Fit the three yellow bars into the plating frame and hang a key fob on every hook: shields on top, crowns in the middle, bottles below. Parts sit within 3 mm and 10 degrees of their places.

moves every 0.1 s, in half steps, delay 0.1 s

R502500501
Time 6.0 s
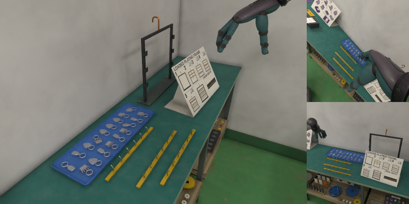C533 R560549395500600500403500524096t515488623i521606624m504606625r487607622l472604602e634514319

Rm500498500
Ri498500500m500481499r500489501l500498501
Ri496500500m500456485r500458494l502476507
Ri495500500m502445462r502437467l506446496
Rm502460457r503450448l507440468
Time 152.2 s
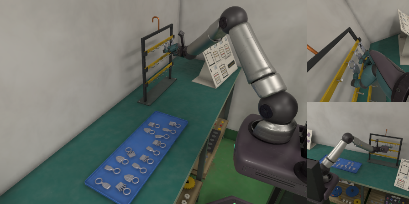C533 R517608572417531547549498587022t518521607i517571608m506545564r490542556l478541552e573543457

Rm500500506r500499504l501499505
Rm500500505r500500503l501499504
Rm500499505r500501504l501499504
Rl500500502
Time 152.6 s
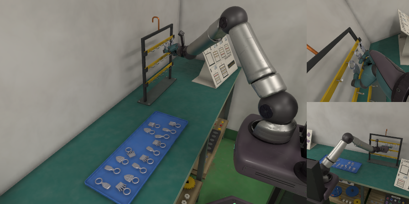C533 R517608572417531547549498587021t517522607i517572608m506544571r490540562l479539557e573543457

Rr500500502l500500502
R502498497r500500502
R508496493
R515496487500498500500t500499500i500502500r500500501
R524498473504492495500
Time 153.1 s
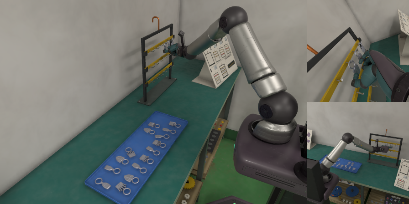C533 R517608572417531547549498587021t517522607i517572608m506544574r490541566l478539560e573543457

R527504458510484490500i500501500
R521512433520468480500
R510518406529454472500e546478496
R496526378535442464500e539478489
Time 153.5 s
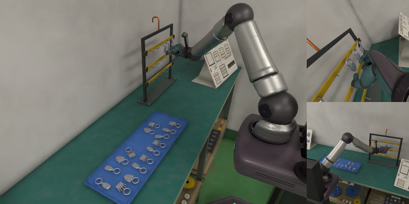C533 R521609566416533542542492590023t517521607i517574608m506544574r490540566l478539560e579540456

R485532359538436461500e527480485
R475536349539434462500e515482484
R470538346538434464500
R467540343537436465500
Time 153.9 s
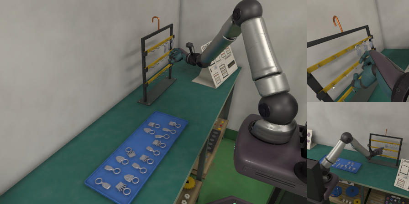C533 R520613548413543525512470595023t517521607i517573608m506544574r490540566l478539560e584536454

R465540343536440467500
R462540344536442470500
R459542344535444471500
R459542344534446473500
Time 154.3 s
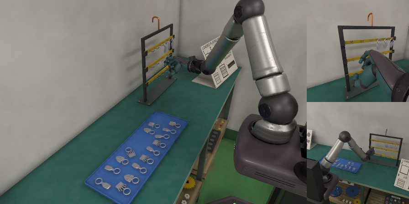C533 R514621519419559504469451582023t517521607i517573608m506544574r490540566l478539560e583534451

R456542344532446475500
R456542344531448476500
R453544345532448479500
R452544346532448479500
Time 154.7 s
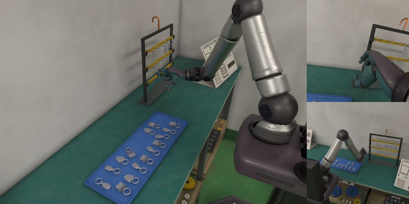C533 R507629494429570494440445558023t517521607i517573608m506544574r490540566l478539560e579532447

R452544346532448479500
R452544346532448479500
R452546346530448480500
R452546346530446480500
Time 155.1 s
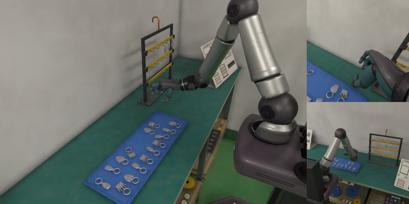C533 R500636472440579489423445532023t517521607i517573608m506544574r490540566l478539560e573531442

R452548349530446480500
R451548348530444480500
R451550348532442482500
R450550350533438483500
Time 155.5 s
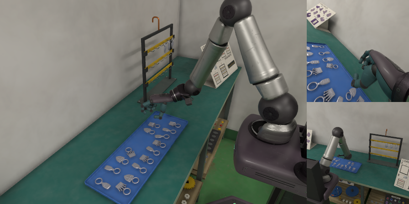C533 R492645443455588487412453493023t517521607i517573608m506544574r490540566l478539560e565531436

R451550348535436481500
R450552350535432481500
R451556351536430480500
R451558358538428481500
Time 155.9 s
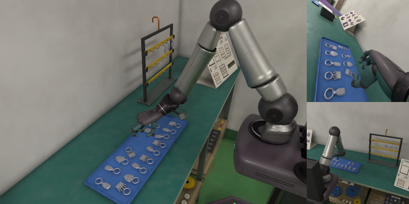C533 R484654419469594491417468454023t517521607i517573608m506544574r490540566l478539560e555534429

R455558366536428483500
R461554387534432486500
R470552408528440486500
R481544437520456490500
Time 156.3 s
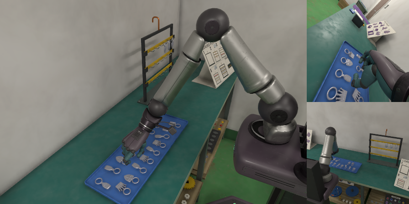C533 R476664397481598500441489420023t517521607i517573608m506544574r490540566l478539560e543540419

R489538461513474493500
R496524482507488498500
hold
hold
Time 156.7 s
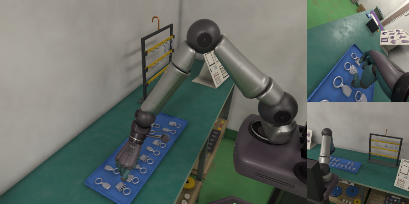C533 R473671388485599507458500409023t517521607i517573608m506544574r490540566l478539560e536545411

R501498498
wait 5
R503498502
R504498505
hold
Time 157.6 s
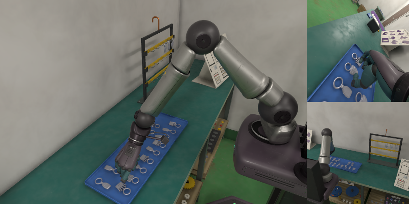C533 R473671388485599507458500409023t517521607i517573608m506544574r490540566l478539560e536545410

hold
hold
hold
R503512500500498500500
R503526500500496500500
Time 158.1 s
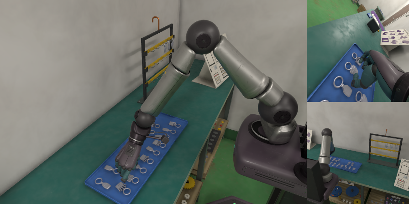C533 R473671389484599507458500409023t517521607i517573608m506544574r490540566l478539560e536545411

R503534500
R503534500
R504528501
R503522502
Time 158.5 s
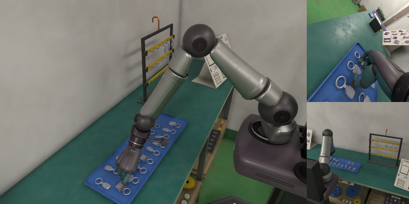C533 R473676388485599507460500408023t517521607i517573608m506544574r490540566l478539560e533548412

hold
R502508501t499499500
Rt500505499i500496501
hold
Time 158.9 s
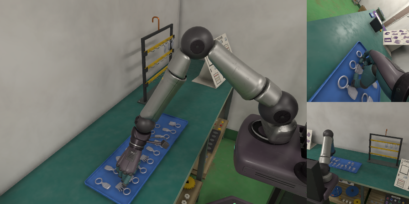C533 R473678388484599506460499408022t517521607i517572606m506544574r490540566l478539560e532550413

R502508501i500496502
Rt500502500i500496501
Rt500499500i500500501
Rt500502499i500498499m500500498r500500498l500500498
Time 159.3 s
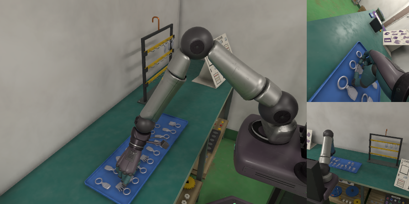C533 R473678388484599506460499408017t517524606i517568607m506544574r490540566l478539560e532550413

Rt500504499i500497500m500500497r500500497
Rm500500497l501500497
Rm500500497r500501498l501501498
Rt501504499i501495499r500501498l501501498
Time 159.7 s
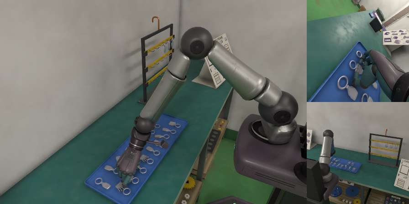C533 R473678388484599506460499408016t517525606i517568607m506544571r490540563l479539557e532550413

Rt501505499m500500498r500501498l500501498
hold
R504506501t500506498i501493499m500500498r500500498l500500498
hold
Rt500507498i501492498m500500497r500501498
R505498504t500508498r500501498l500501499
R507484511500504500500t501509497i502491497m500501498l500501498
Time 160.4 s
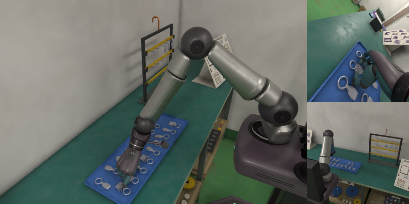C533 R473678388484599506460499408016t517525606i517568607m506544566r490542559l479540554e532550413

R513466525494518501500
R519446548486538502500t501511496i502489496m500501498r499501498
R528432572479556504500
R536424594472570506500
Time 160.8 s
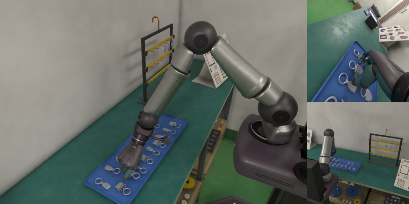C533 R475673393484599504449495414017t517525607i518568607m506545564r490543557l478541552e535547415

R543422614469576507500
R549424626467580507500
R551426636465580509500
R553428640466578511500
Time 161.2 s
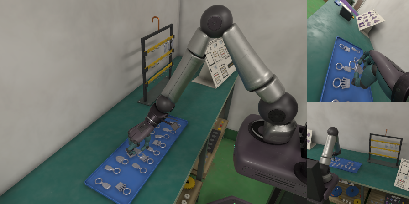C533 R481661411480598494419480445017t517525607i518568607m506545563r489543557l478541552e549537426

R552430644466574511500t501512496m500500499r500500499l500501499
R554432646467570513500
R553434647469568511500
R554436646470566512500
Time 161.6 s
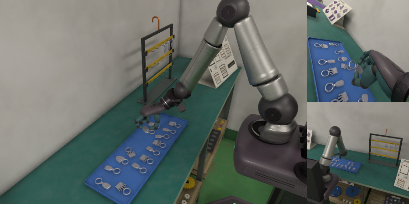C533 R489649434470594486406468488017t517525607i518568608m506545563r490543556l478542551e562531431

R553436647471564515500
R554438646472560516500
R553438647471558518500
R553440647472558519500
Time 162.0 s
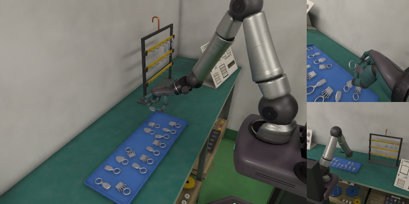C533 R497638458457589484412462527017t517525607i518568608m506545562r490543556l478542551e573527434

R550442648471558521500
R550442648473556522500
R548442646472556524500
R548442646473556525500
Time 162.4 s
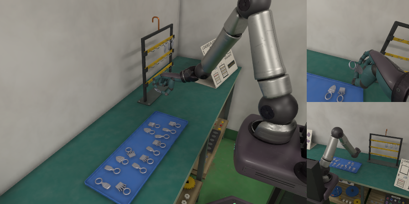C533 R504629482442580486431460560017t517525607i518568608m506545562r490543556l478542551e580526436

R548444646472558526500
R547444648472560529500
R546446647473562532500
R543446647472564536500
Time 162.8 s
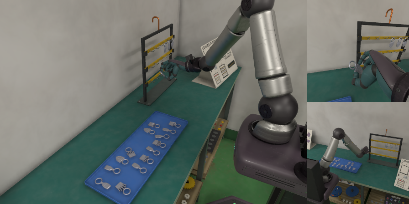C533 R511619507427569496460463584017t517525607i518568608m506545562r490543556l478542551e584526439

R540448645471566538500
R534450643471568541500
R529454636471570544500
R522458628471570544500
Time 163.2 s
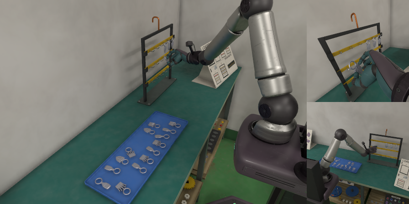C533 R517610532416552515501475597017t517525607i518568608m506545562r490543556l478542551e585528443

R513464611474566540500
R504470589477558536500
R495480565484544528500
R487486543490530520500
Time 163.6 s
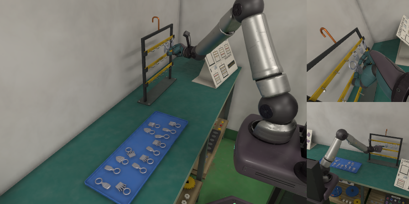C533 R519604552415537539539493592017t517525607i518568608m506545562r490543556l478542551e579531445

R486492525494518511500
R490494513
R498498503499504502500
hold
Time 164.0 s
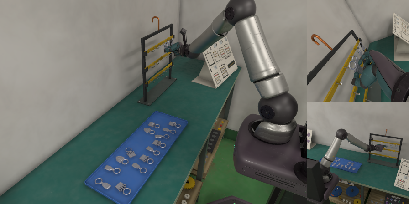C533 R518602557417533546548500587017t517525607i518568608m506545562r490543556l478542551e573533445

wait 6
R501498496
hold
hold
hold
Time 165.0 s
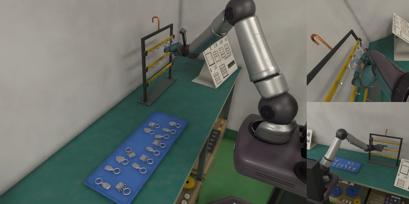C533 R517603556418532546549500587017t517525607i518568608m506545562r490543556l478542551e573533445

hold
R489498504500500503500
R477500510501500506500
R469506514
R469512514
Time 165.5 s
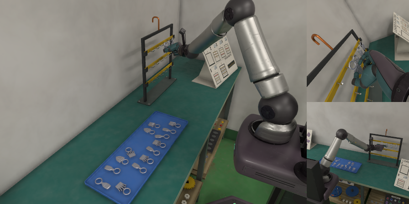C533 R516603557417532546549500587017t517525607i518568608m506545562r490543556l478542551e572534445

R476516512
R481520508502500501500
R491522505
R496522502
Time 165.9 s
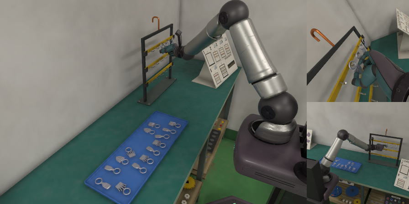C533 R511605559417530546549501587017t517525607i518568608m506545562r490543556l478542551e569537448

R501514498
hold
hold
hold
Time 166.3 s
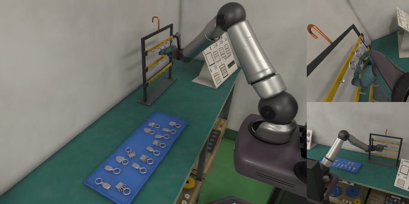C533 R510607560417529547549500587017t518525607i518568608m506545562r490543556l478542551e568539449

hold
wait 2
R503498500
R503492500
hold
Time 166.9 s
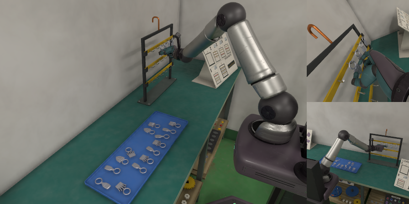C533 R510607560417530547549501587017t518525607i518568608m506545562r490543556l478542551e568539449

R504494498501498498500
R504500498
R502506497
R502508497
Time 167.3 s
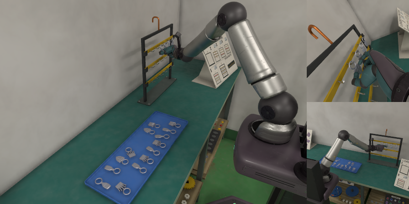C533 R511607560417530546548500588017t517525607i518568608m506545562r490543556l478542551e568538449

hold
hold
R501504498
hold
